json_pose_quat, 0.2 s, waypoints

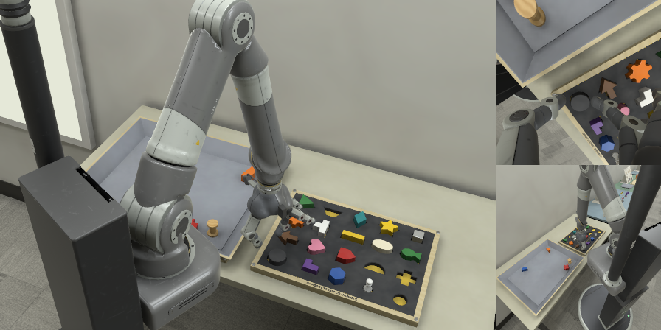R 425 49 886, 4 -1 -100, 99 -13 4, 45, tips 0 -35 176, 30 124 157, 0 33 178, -30 122 159. Base. Camera -369 -734 2042, 52 57 -64, 75 -66 2
{"arm": {"position": [0.425, 0.049, 0.886], "rotation": [0.016, 0.750, 0.661, 0.012], "gripper": 0.045, "thumb": [0.000, -0.035, 0.176], "index": [0.030, 0.124, 0.157], "middle": [0.000, 0.033, 0.178], "ring": [-0.030, 0.122, 0.159]}, "base": [0.000, 0.000, 0.000]}

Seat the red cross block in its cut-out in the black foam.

{"arm": {"position": [0.399, 0.102, 0.886], "rotation": [0.012, 0.753, 0.658, 0.012], "ring": [-0.030, 0.125, 0.156]}}
